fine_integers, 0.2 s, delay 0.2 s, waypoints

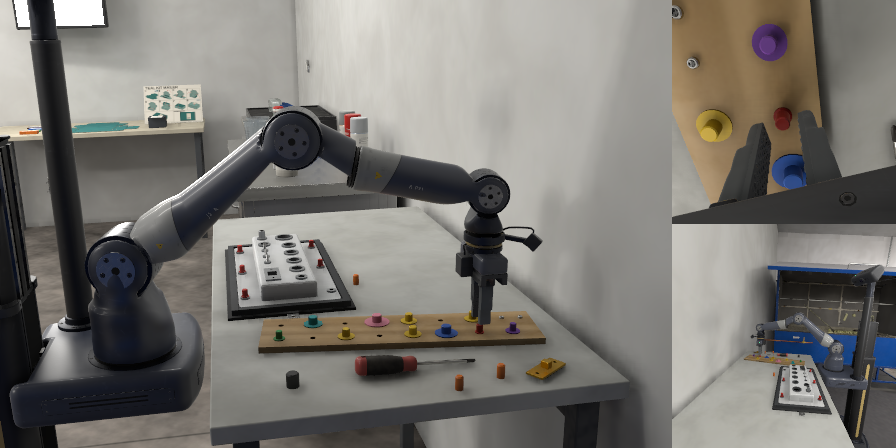R 674 -105 49, -1 1 -100, -1 -100 -1, 24. Base. Camera 237 -1196 531, 16 95 -26, 99 -17 -3
67398,-10544,4872,-31309,215,103,2434,0,0,0

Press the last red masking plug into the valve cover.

67324,-10373,4843,-31399,278,57,2434,76,65,-2
